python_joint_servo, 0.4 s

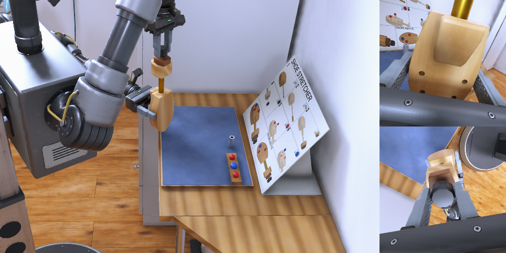R joints 149 -5 -126 97 -41 54 -88, 451 2 345, 0 -1 -100, -97 -24 1, 35. L joints 48 41 -84 117 5 2 -128, 453 -5 123, 26 -96 0, -96 -26 1, 87. Torso joints 706. Base. Camera -272 -1082 1057, 49 62 -61, 81 -58 6
right.servo_j([2.592, -0.085, -2.195, 1.687, -0.708, 0.937, -1.528])
right.gripper.move(0.035)
left.servo_j([0.830, 0.719, -1.473, 2.044, 0.092, 0.039, -2.228])
left.gripper.move(0.087)
torso.move(0.706)
base.move(0.000, 0.000, 0.000)

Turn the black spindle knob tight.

right.servo_j([2.529, -0.053, -2.087, 1.670, -0.884, 0.902, -0.949])
right.gripper.move(0.010)
left.servo_j([0.829, 0.719, -1.472, 2.046, 0.095, 0.038, -2.229])
left.gripper.move(0.078)
